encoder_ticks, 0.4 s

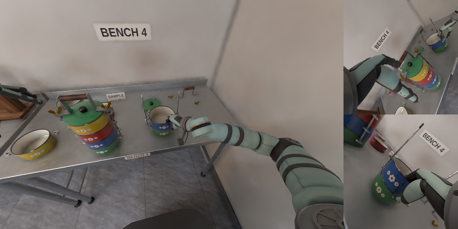R joints 47 53 -48 122 40 -65 71, 512 -99 72, 29 19 -94, 84 41 35, 18, tips 13 24 105, 18 54 105, 4 54 105. L joints 56 124 -28 130 129 -49 27, 409 289 322, 16 -8 -98, -89 42 -18, 81, tips 13 10 103, 18 -89 104, 3 -90 105. Torso joints 220. Base. Camera 158 -17 525, 68 -17 -71, -21 -98 3
2578,2652,1502,3435,2507,1311,2851,18,13,24,105,18,54,105,4,54,105,2680,3461,1734,3530,3516,1494,2351,81,13,10,103,18,-89,104,3,-90,105,220,0,0,2048

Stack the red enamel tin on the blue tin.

2596,2662,1505,3447,2534,1294,2860,18,13,24,105,18,55,105,4,53,105,2680,3461,1734,3530,3516,1494,2350,81,13,10,103,18,-89,104,3,-90,105,220,0,0,2048
